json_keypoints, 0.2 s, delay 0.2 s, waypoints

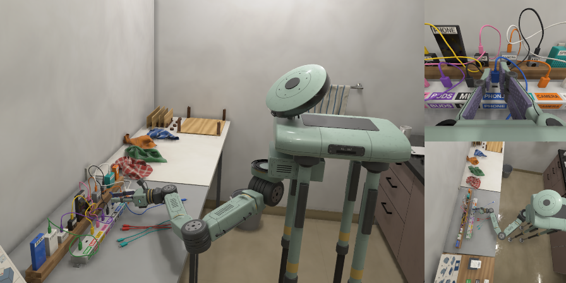R 870 -64 899, 98 0 -18, 0 -100 0, 16. Base. Camera 280 1556 1734, 10 -94 -31, -99 -12 4
{"arm": {"points": [752.3, -63.9, 920.6, 870.4, -46.1, 899.4, 870.4, -81.8, 899.3]}, "base": [0.0, 0.0, 0.000]}

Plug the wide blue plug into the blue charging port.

{"arm": {"points": [754.2, -63.7, 922.1, 872.3, -54.0, 900.9, 872.2, -74.0, 900.8]}, "base": [-0.2, -0.3, 0.000]}
